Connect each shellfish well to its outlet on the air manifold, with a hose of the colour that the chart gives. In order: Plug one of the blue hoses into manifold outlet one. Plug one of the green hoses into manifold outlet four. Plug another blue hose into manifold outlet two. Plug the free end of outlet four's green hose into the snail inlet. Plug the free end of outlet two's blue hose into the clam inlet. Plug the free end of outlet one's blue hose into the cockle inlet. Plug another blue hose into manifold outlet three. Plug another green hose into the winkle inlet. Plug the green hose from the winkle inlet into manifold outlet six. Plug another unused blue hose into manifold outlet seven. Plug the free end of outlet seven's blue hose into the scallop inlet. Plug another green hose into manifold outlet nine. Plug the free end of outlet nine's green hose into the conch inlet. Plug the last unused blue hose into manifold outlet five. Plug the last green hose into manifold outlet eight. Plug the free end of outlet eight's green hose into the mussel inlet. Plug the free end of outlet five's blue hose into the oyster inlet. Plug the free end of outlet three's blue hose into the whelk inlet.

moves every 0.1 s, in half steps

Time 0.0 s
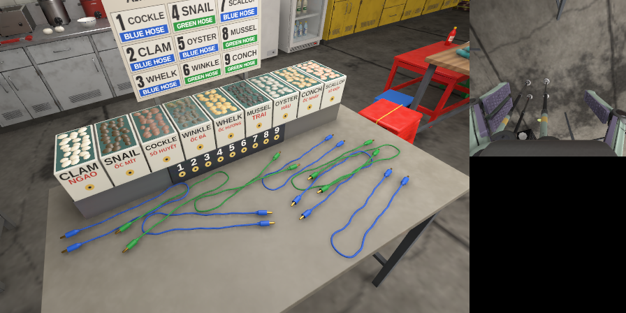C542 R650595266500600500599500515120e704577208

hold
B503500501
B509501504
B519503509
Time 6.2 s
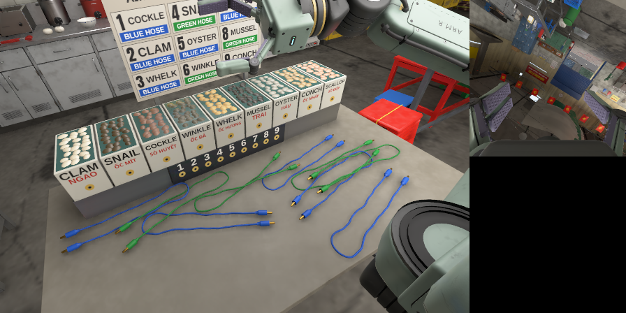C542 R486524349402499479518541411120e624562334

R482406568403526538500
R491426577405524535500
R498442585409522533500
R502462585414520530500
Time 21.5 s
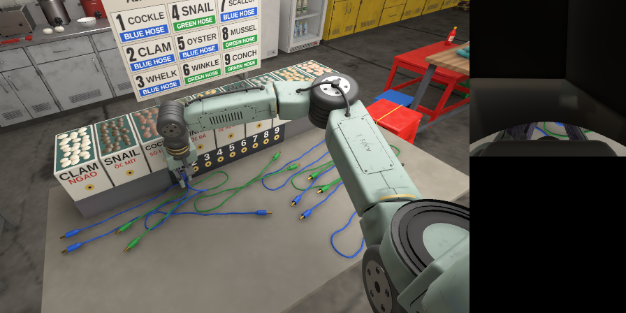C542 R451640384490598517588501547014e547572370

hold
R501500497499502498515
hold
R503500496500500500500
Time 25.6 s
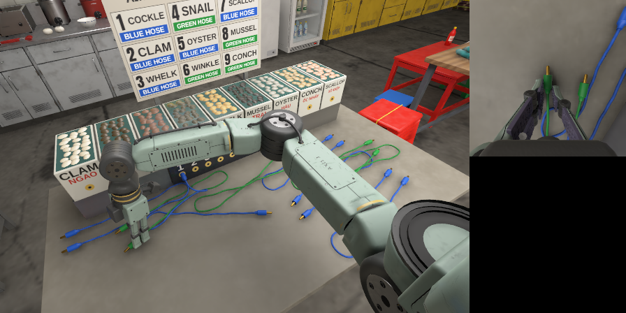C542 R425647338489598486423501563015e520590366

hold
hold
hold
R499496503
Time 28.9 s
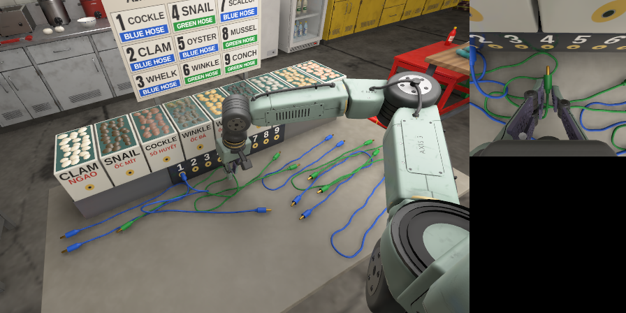C542 R488640390489597521589500546014e585572366

R488510520
hold
R500500500503500501500
hold
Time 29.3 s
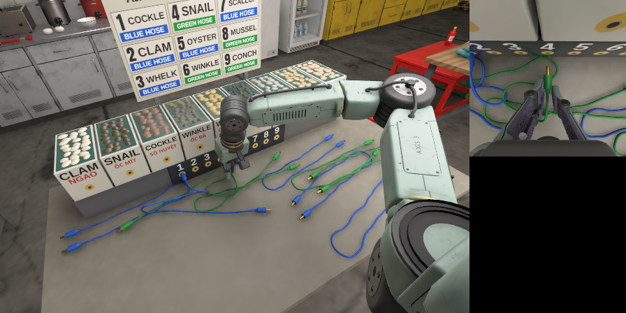C542 R487641391488597522589500546014e583573367

hold
hold
hold
hold
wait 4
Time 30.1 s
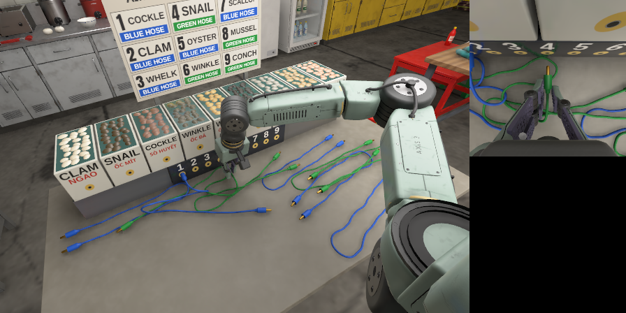C542 R487641391488597522589500546014e583573367

R493498513
R485498524500498500500
R485500526
R485500524
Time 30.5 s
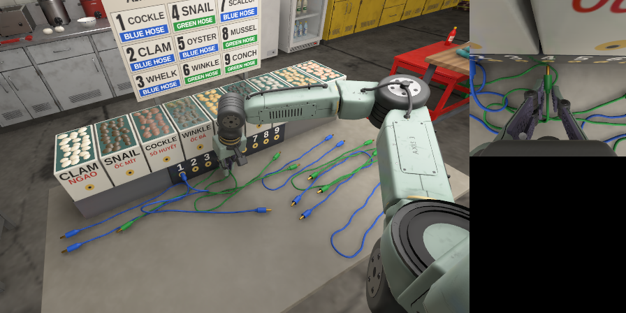C542 R484640395488597522588500547014e581574368

R489500522
R491500521
R491500521
R490500519e488496502
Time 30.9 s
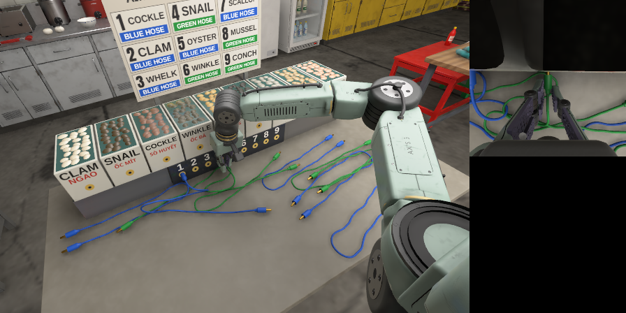C542 R482640399488597521588500547014e578575369

R492500515
R495500512
hold
hold
R499500503
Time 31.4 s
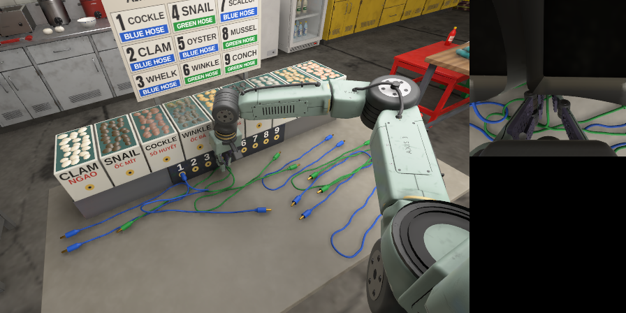C542 R482640400488597521588500547014e577574369

R502500499
R501500497
hold
hold
R502500499500500500515
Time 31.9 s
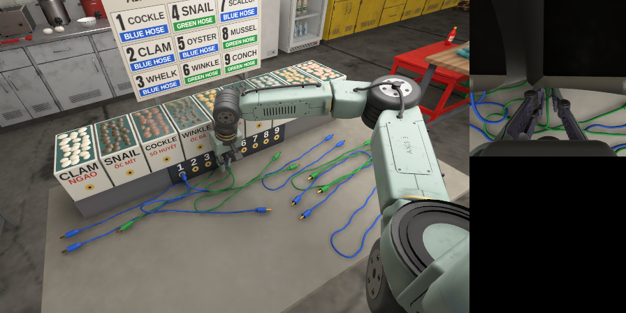C542 R482640399488597522588500547014e578574369

hold
hold
hold
hold
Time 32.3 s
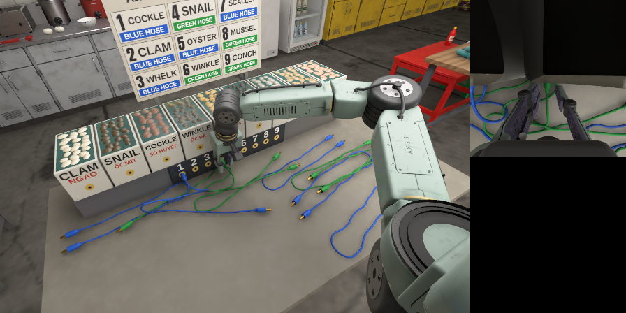C542 R482640399488597522588500547029e578574369

hold
R503492494
R508478482
R504464464501496497500
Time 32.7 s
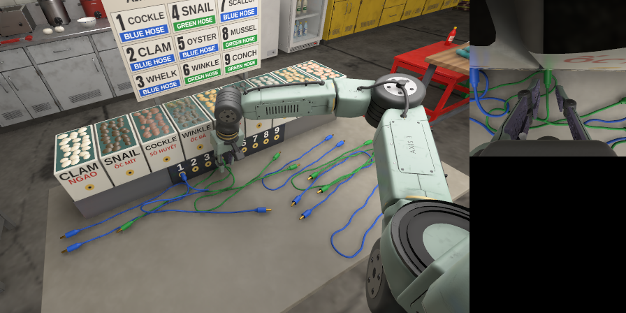C542 R483638397488597522588500547029e579573368

R486454444500486496500
R455458438499474494500e462472502
R421472440498462492500e429480511
R398488448500456491500e402494516
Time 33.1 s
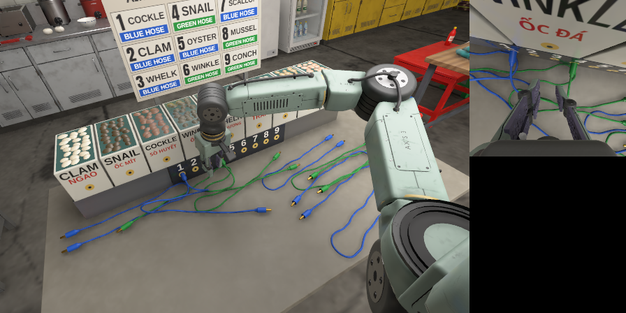C542 R472630384488597520576496565029e572568368

R388496451499454489500e387502513
R389498453502454490500e383504506
R390498454502454492500e386508499
R386498452502454492500e384506491
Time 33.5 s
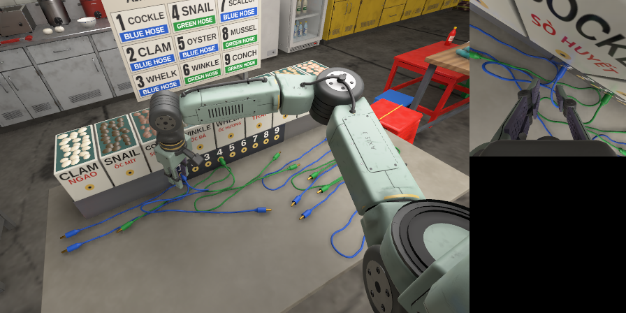C542 R448630374489598517549491586029e548569370

R390500454504454491500e386504481
R390498454505454493500e387508474
R387498454505454493500e387514467
R388498455508454494500e390512459
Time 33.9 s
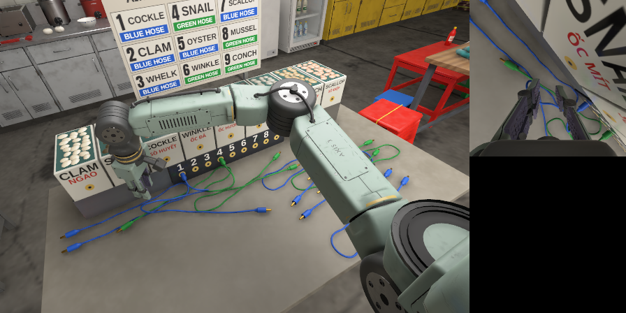C542 R425629364491598516518486597029e524571364

R388498455508454494500e391510449
R388498455509454495500e394512441
R385498455510454497500e395514431
R391500456510456497500e403516425
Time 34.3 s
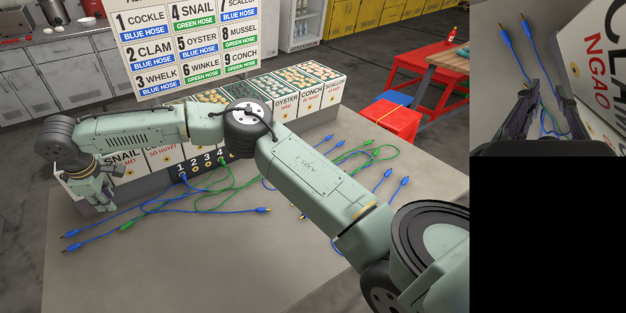C542 R401629354490598518484480597029e501573351

R394498459510458497500e408516416
R406504464509462500500e417516417
R412512467509466500500
R437522479507476501500
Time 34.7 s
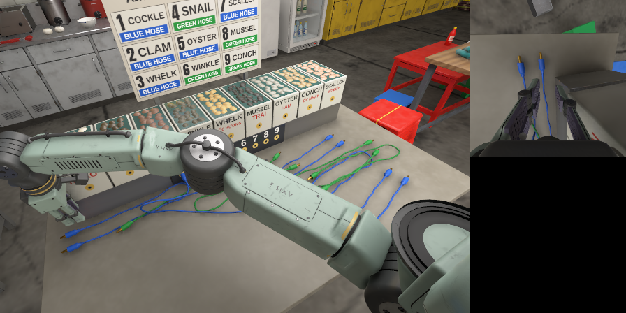C542 R383630346487597520459476588029e482578333

R464530487505486502500
R487528500504494503500
hold
R499502503
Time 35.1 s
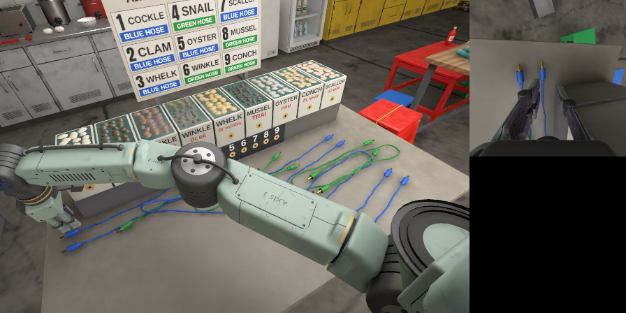C542 R380635346485597521455474586029e479581328

hold
hold
R499520503496498500493
R498538501491496500500
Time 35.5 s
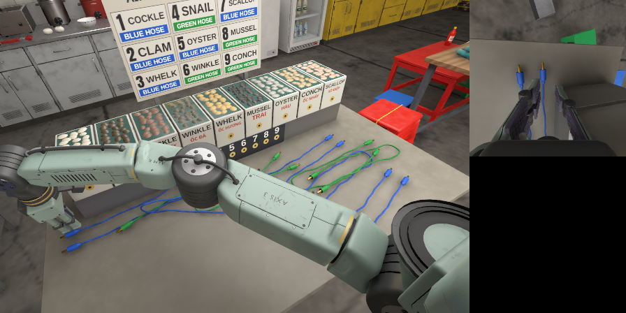C542 R379637346485597519454476586024e479582328

R498546501491498500500
R498542501492498502500
R498536501
R500532500
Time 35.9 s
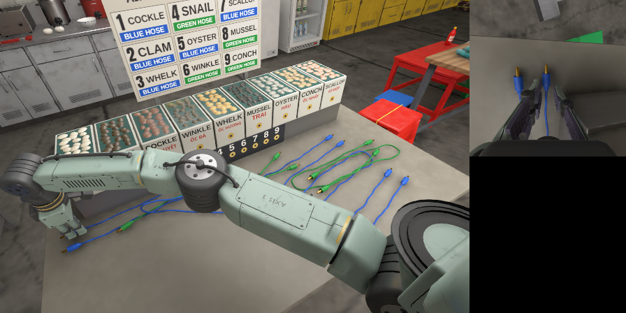C542 R379645346484598515454480586022e479587330

R499520498
hold
hold
hold
R500506500500500500478
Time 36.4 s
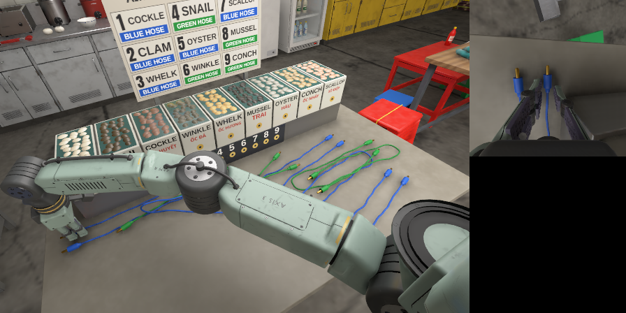C542 R379647346484598515454479586022e479588330

hold
hold
R499504503
hold
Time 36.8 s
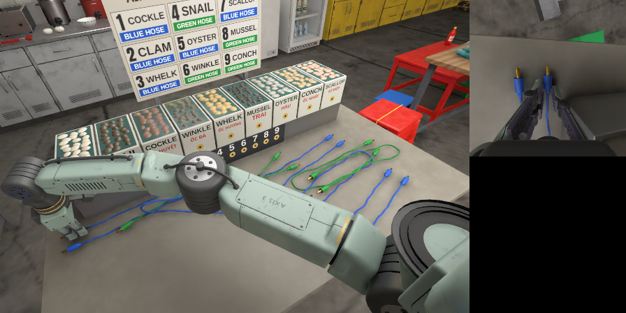C542 R379647345484598515453480586014e479588330

hold
hold
hold
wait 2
R499488503
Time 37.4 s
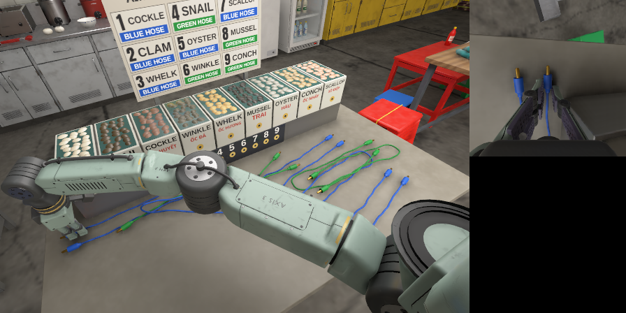C542 R379647345484598514454480586014e479588330

R499472503
R500454500
R501448497
R499456498e499472489
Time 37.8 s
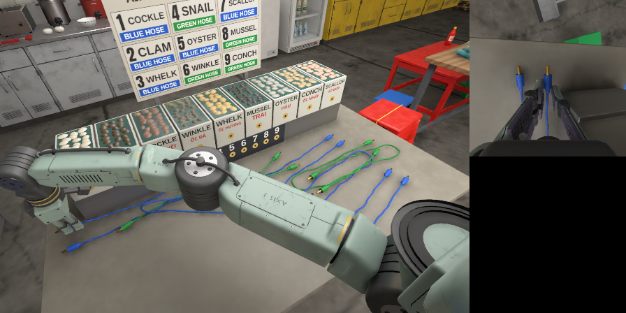C542 R379639346484598515453479586014e479585329

R500468500
R501482502
hold
hold
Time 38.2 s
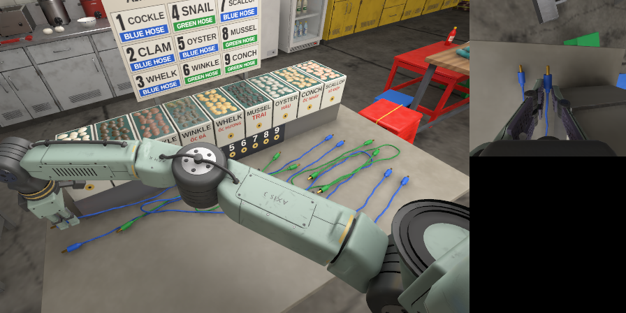C542 R379635346484598515454480586014e479582328

hold
R507482501500504500500
R518460504498508501500
R535434511498516501500
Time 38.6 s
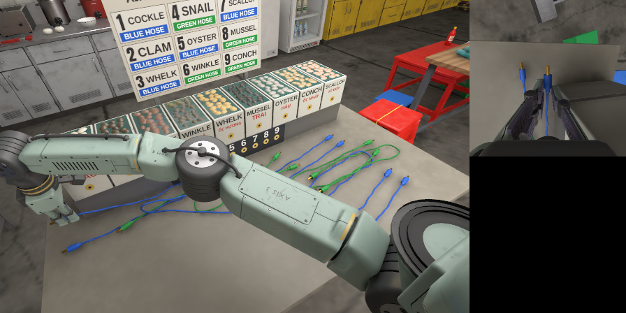C542 R382629346484598515457480588014e480579330

R553420515496524500500
R568412516494532501500e554444551
R580412519492540502500e565440554
R597424525491548500500e579446560
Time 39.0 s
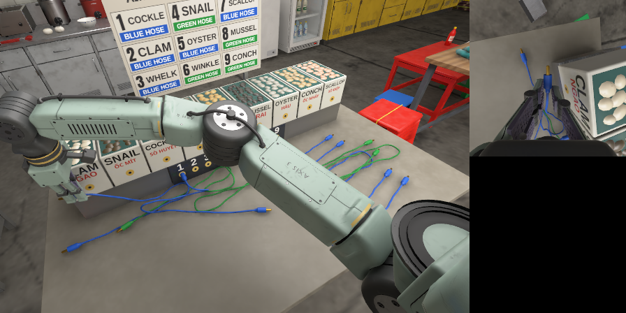C542 R396611350486598515481482597014e492568341

R611446529491554500500e591456565
R617472533490556503500e605470569
R622490533491558505500e612478565
R626498533491562505500e617482558
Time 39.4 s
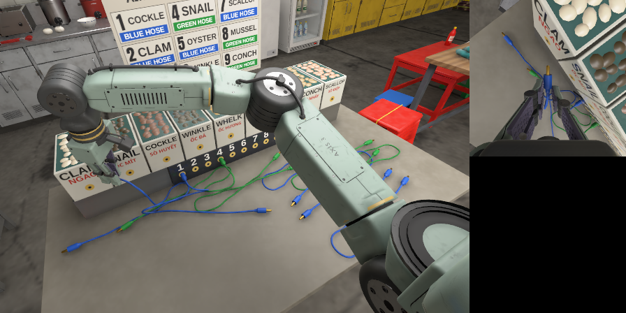C542 R421606357488598515522488597014e514561356

R625500531491562505500e612504554
R622504530491560505500e611516547
R624514534492562506500e617510537
R617534533495558507500e616508527
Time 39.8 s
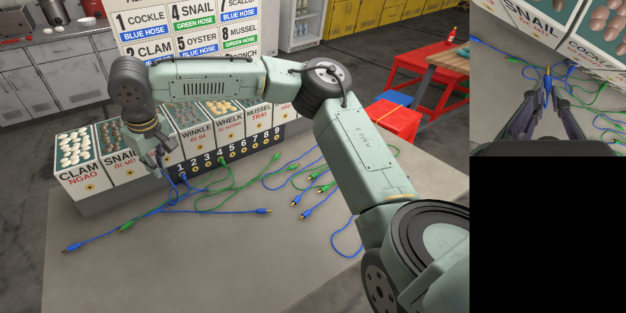C542 R446608364489598515561494579014e538562366

R607556527497554506500e608516520
R592580524496546505500e593530516
R573594522497538504500e576538514
R557596526497530504500e560540511
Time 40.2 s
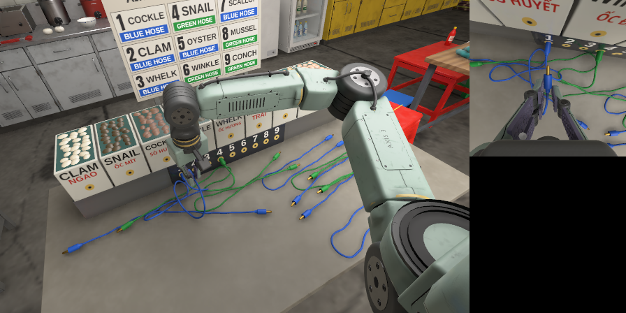C542 R464625369490598517583498556014e558567369

R539588531500524504500e540538508
R518574542499518503500e520536508
R501560549501512502500
R489540547
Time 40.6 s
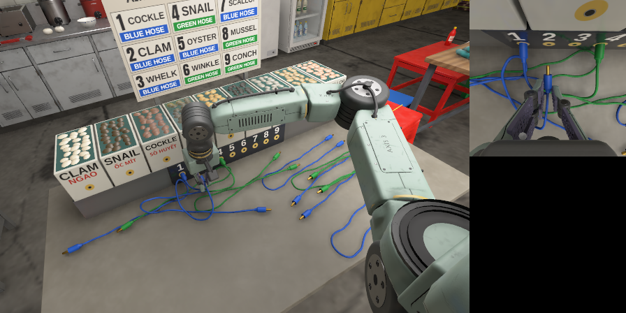C542 R467639378491598518589500546014e563575371

R485526535
R490510519
R498504508
hold
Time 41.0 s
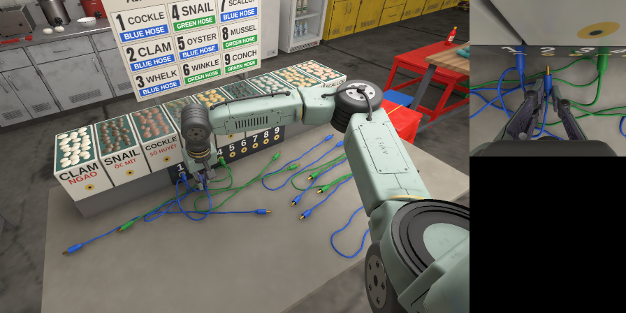C542 R466641382491598518588500547014e562577372

R500500500
hold
hold
hold
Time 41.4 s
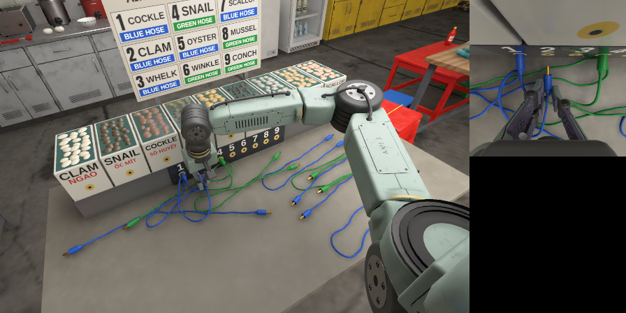C542 R466641381491598518588500547014e562577372

hold
hold
hold
hold
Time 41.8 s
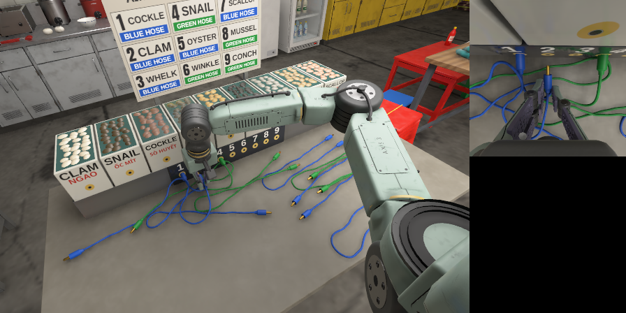C542 R466641381491598518588500547014e562577372

hold
R493500513
R487500523498500501500
R485500526
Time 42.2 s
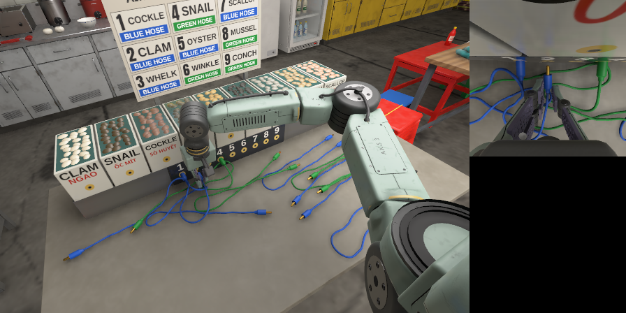C542 R464641385490598517589501546014e560578372

R487498523500500500500
R490498519e484494500
R490498519
R488498524
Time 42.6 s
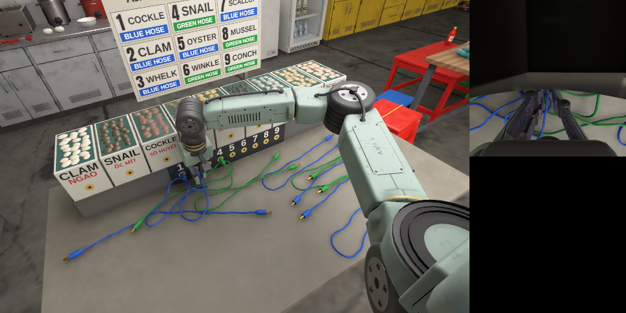C542 R462641387492598516589500547014e558578372

R488500524
hold
R490500519
hold
hold
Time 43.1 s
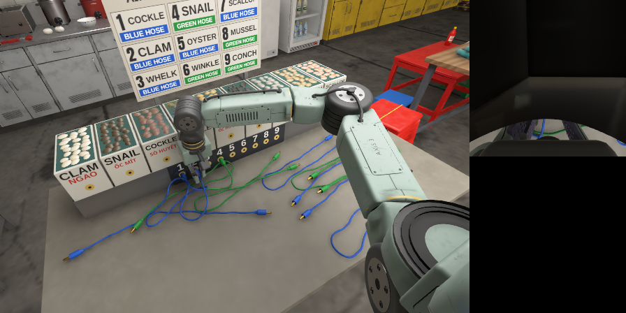C542 R462641388492599515589500547014e556578372

R492500518506500503514
R492500518506500503510
hold
hold
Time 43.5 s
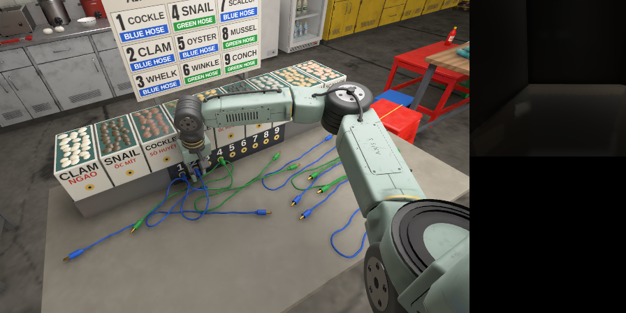C542 R461641390490598518589500546024e557578372

hold
hold
R505506493496500497500
R509508484
R509506486496500497500
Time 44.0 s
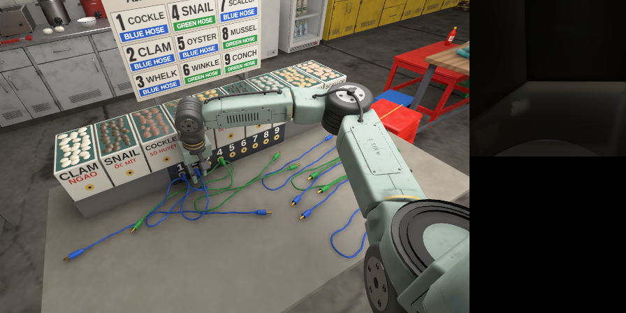C542 R462642389491598517589500546024e557579372

hold
hold
hold
R499500498500500500476
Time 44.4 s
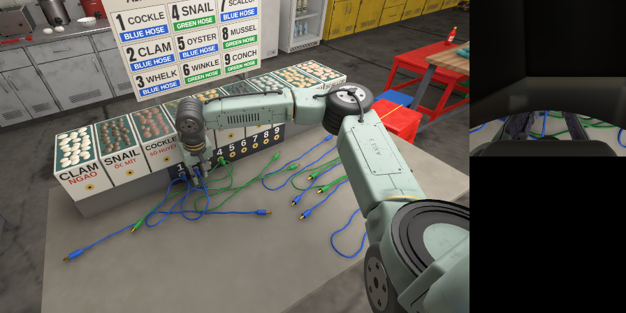C542 R462642388492598516589500546024e557579372

hold
hold
hold
hold
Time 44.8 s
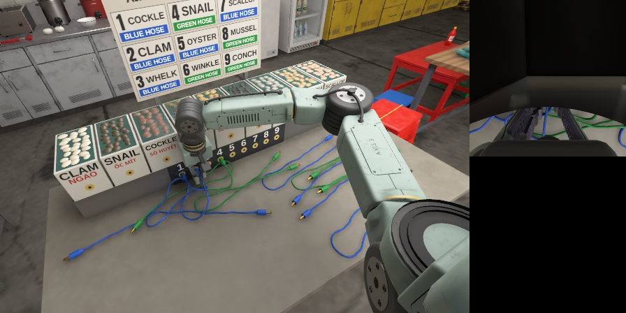C542 R462642388492598516589500546014e557579372

hold
hold
hold
R499498503
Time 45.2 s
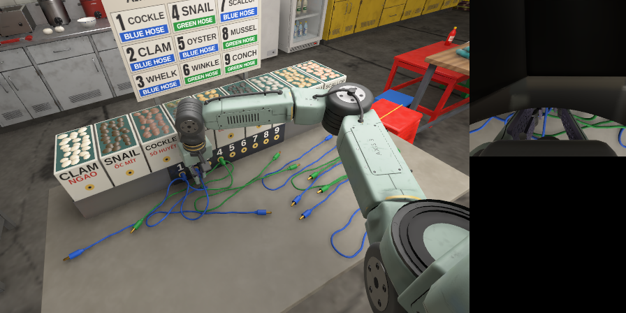C542 R462642388492598516589500546013e557579372

R496500509
R492500515500500500500
R493500517
hold
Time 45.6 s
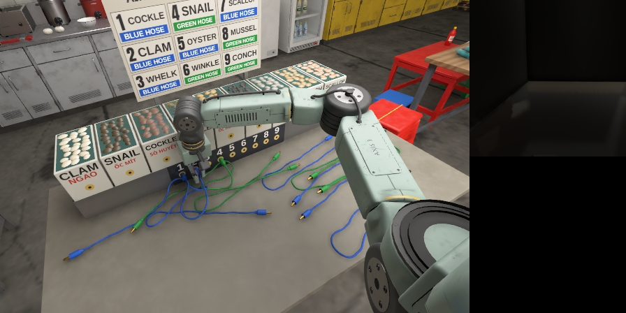C542 R461642389492599515588500547013e556579372

hold
R499500503
R502500499
R504500498
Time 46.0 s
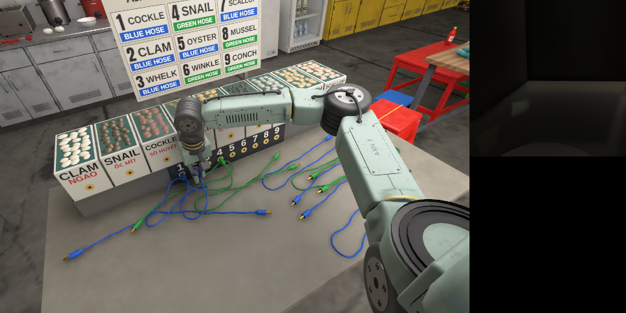C542 R461642389492598516588500547013e556579372

hold
hold
R502500499500500500516
hold
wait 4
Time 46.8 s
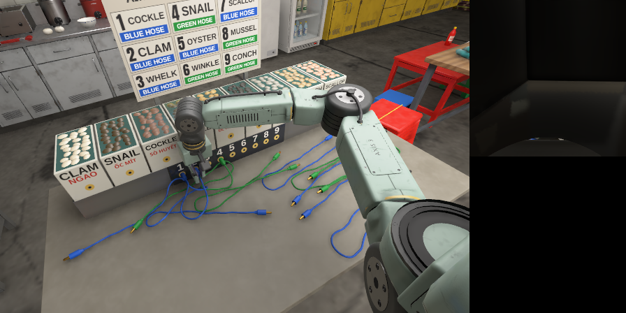C542 R461642389491598516588500547014e557579372

hold
hold
hold
hold
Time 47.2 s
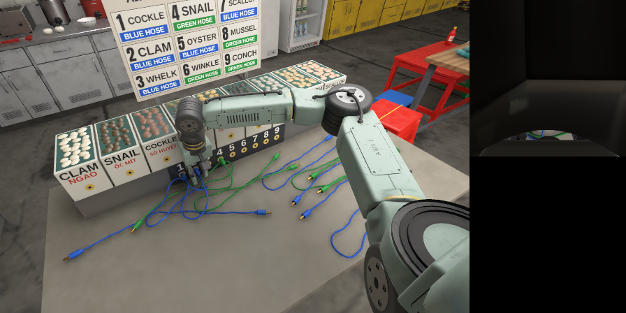C542 R462642389491598516588500547029e557579372

R502492492
R508478482e512480496
R508464464500490500500e511472494
R501452447499470498500
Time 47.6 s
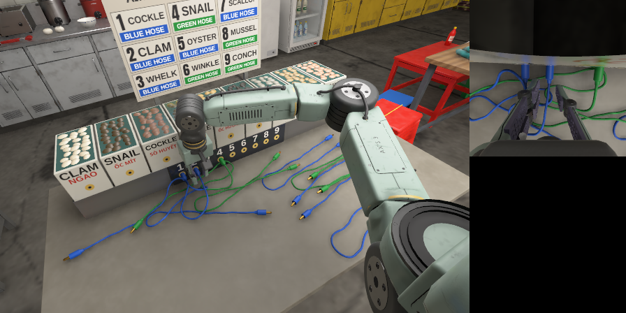C542 R463636383491598516586500552029e559576372

R481456440500446496500
R457472446500422496500e470496500
R440488451500408496500
R435496458502406495500
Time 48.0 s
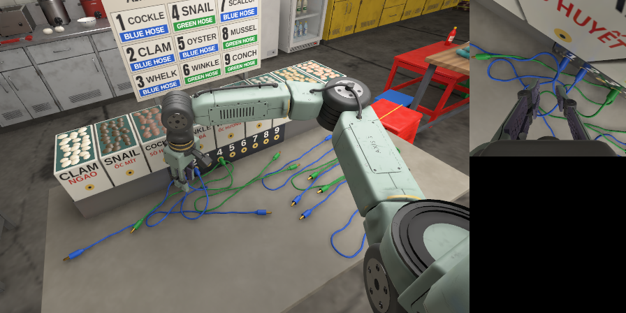C542 R454631372487599509544498590029e554575372

R433498459502402495500e436520500
R435498460503404496500e435516496
R433498459504402498500e437510493
R434498461506402499500
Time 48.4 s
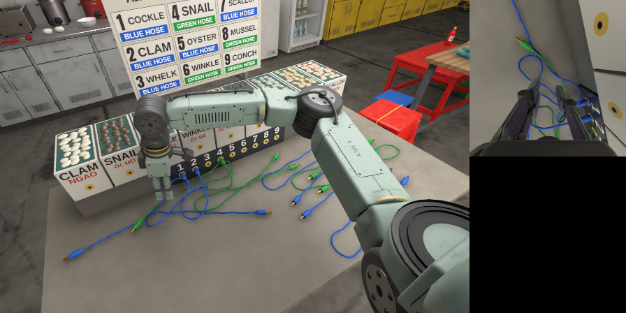C542 R440631364486599501476495597029e540579371

R436498461506406499500
R436498461505408502500e438514485
R443504465505416502500e441510484
R449512468505424502500e446514483
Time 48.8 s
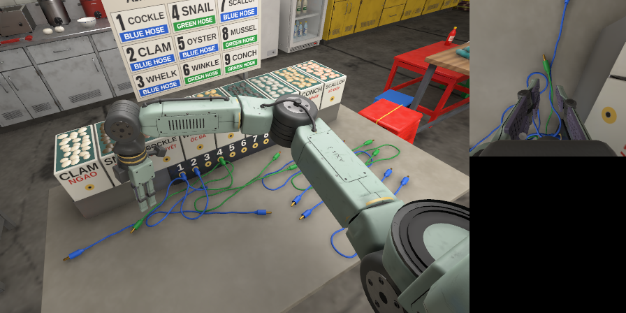C542 R427631356487599496422492562029e526581368

R462522475504444503500e462518488
R479530486501468502500
R491526496501486502500
hold
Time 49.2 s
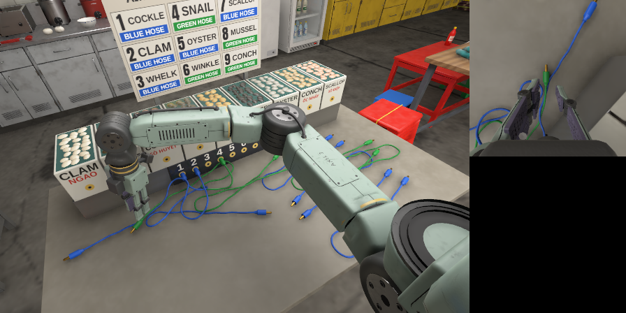C542 R423636353487599494411491544029e520585366

hold
hold
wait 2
R499516498504502495488
R500532496506504490500
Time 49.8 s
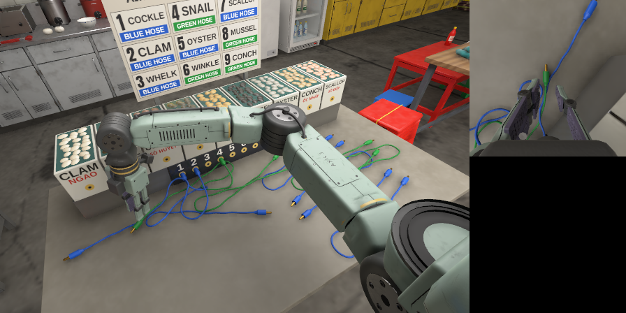C542 R423637353487599496411491545028e520585366

R499540494506502490500
R498536496505502493500
R499532498
R499528498501500497500
